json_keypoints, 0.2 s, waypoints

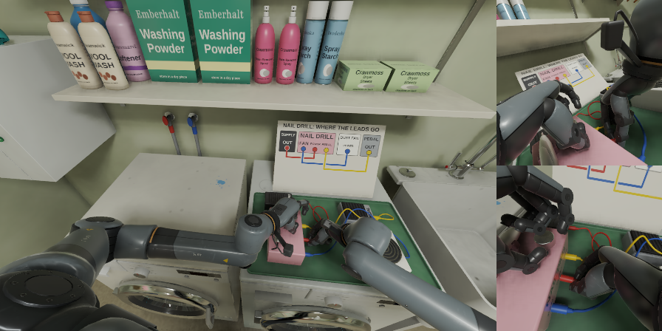R 482 -85 23, -24 41 -88, 96 -1 -27, 0, tips 22 39 124, 24 56 122, 6 44 75, -13 41 67. L 505 -29 98, 34 -45 -82, -87 19 -46, 16, tips 17 -24 106, 26 -68 109, 6 -44 75, -13 -41 66. Base. Camera 128 24 629, 71 24 -66, 31 -95 0
{"right": {"points": [510.2, -133.8, 129.0, 471.9, -84.6, 26.0, 491.2, -84.8, 20.7], "thumb": [22.1, 38.9, 124.3], "index": [24.4, 56.2, 121.6], "middle": [5.6, 43.8, 74.6], "ring": [-13.1, 40.5, 66.7]}, "left": {"points": [464.1, 25.2, 196.7, 489.6, -25.5, 89.4, 520.7, -32.2, 106.0], "thumb": [17.3, -23.6, 106.3], "index": [25.9, -67.7, 109.0], "middle": [5.6, -44.0, 74.7], "ring": [-13.1, -40.6, 66.4]}, "base": [0.0, 0.0, 0.000]}

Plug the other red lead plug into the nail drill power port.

{"right": {"points": [511.3, -125.9, 130.1, 472.9, -76.1, 27.4, 492.1, -76.3, 22.0], "thumb": [30.9, 47.9, 121.4], "index": [23.7, 49.5, 119.2], "middle": [5.6, 43.8, 74.5], "ring": [-13.1, 40.5, 66.0]}, "left": {"points": [461.6, 25.7, 183.4, 485.7, -25.6, 75.4, 523.5, -33.0, 96.2], "thumb": [19.0, -15.6, 107.3], "index": [25.8, -68.0, 109.0], "middle": [5.6, -43.9, 74.1], "ring": [-13.3, -40.7, 66.8]}}
